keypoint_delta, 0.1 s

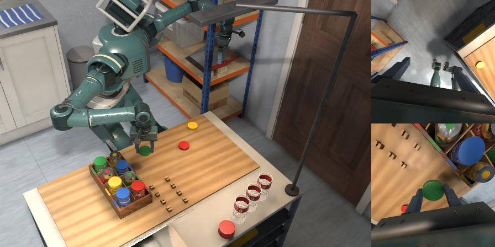R -133 1162 1122, 1 100 0, -100 1 -4, 51. L 231 1039 1701, 0 100 0, -33 0 -94, 110. Base. Camera 1292, 2 67 75, 100 -4 0

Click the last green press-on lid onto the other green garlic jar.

R479480445488500498510500498 L500500500 B500500500
